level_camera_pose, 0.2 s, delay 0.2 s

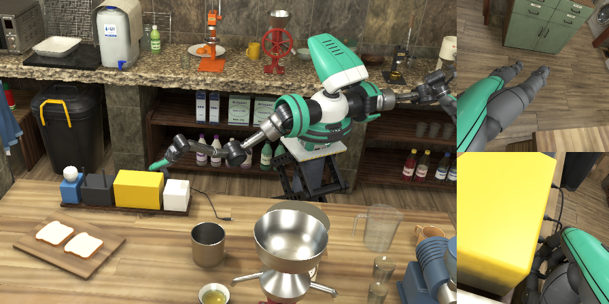R -262 1172 1553, 2 96 -27, -98 7 18, 0, tips 17 35 106, 19 55 108, 6 45 62, -10 43 56, -22 42 51. L 940 874 1615, -20 58 -79, -94 -34 -1, 48, tips 69 -87 87, 34 -144 97, 5 -157 98, -23 -148 94, -49 -123 83. Base. Camera 1209, 2 54 84, 100 -3 0
R435793638502596473402507518000t500500500i500500500m500500500r500500500l500500500 L735719654480558421406466499048t500500500i500500500m500500500r500500500l500500500 B500500500

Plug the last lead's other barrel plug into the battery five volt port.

R434793636502596473402507518000t504521487i504482487 L735719653480559421406467499048i500498497l500499499
